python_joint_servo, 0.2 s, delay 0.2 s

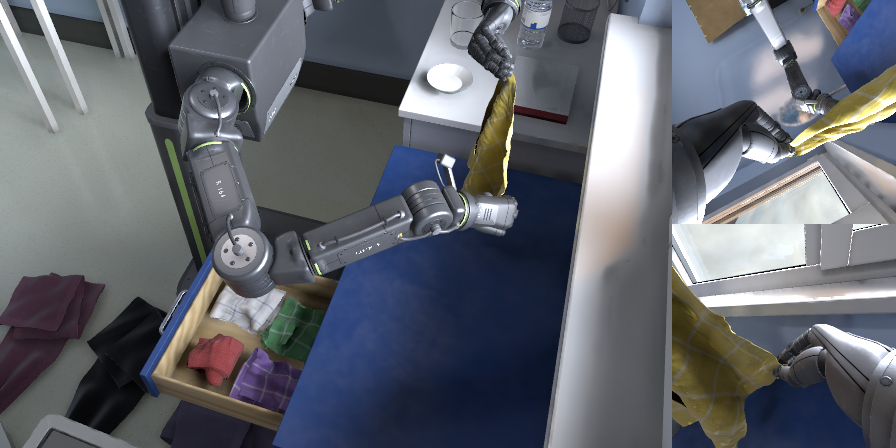R joints 69 58 -60 98 88 -41 52, 609 -175 340, 8 77 -64, 100 -5 6, 0, tips 14 37 104, 20 44 106, 3 39 104, -11 39 102, -24 40 92. L joints 101 27 -75 81 -41 45 60, 565 -76 534, 64 -71 -30, 74 67 0, 0, tips 12 -35 105, 17 -41 105, 2 -38 106, -10 -38 102, -23 -40 91. Torso joints 566. Base. Camera 606 -992 1217, -23 60 -77, 95 32 -3
right.servo_j([1.198, 1.009, -1.055, 1.702, 1.536, -0.710, 0.902])
right.gripper.move(0.000)
right.move_thumb(0.014, 0.037, 0.104)
right.move_index(0.020, 0.044, 0.106)
right.move_middle(0.003, 0.039, 0.104)
right.move_ring(-0.011, 0.039, 0.102)
right.move_little(-0.024, 0.040, 0.092)
left.servo_j([1.754, 0.465, -1.310, 1.413, -0.717, 0.785, 1.055])
left.gripper.move(0.000)
left.move_thumb(0.012, -0.035, 0.105)
left.move_index(0.017, -0.041, 0.105)
left.move_middle(0.002, -0.038, 0.106)
left.move_ring(-0.010, -0.038, 0.102)
left.move_little(-0.023, -0.040, 0.091)
torso.move(0.566)
base.move(0.000, 0.000, 0.000)

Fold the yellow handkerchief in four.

right.servo_j([1.217, 1.137, -1.006, 1.697, 1.645, -0.850, 0.595])
right.move_thumb(0.015, 0.056, 0.094)
right.move_index(0.017, 0.031, 0.100)
right.move_middle(0.004, 0.036, 0.103)
right.move_little(-0.023, 0.040, 0.092)
left.servo_j([1.617, 0.417, -1.228, 1.329, -0.646, 0.967, 0.800])
left.move_thumb(0.015, -0.057, 0.095)
left.move_index(0.016, -0.028, 0.099)
left.move_middle(0.004, -0.032, 0.102)
left.move_ring(-0.010, -0.039, 0.102)
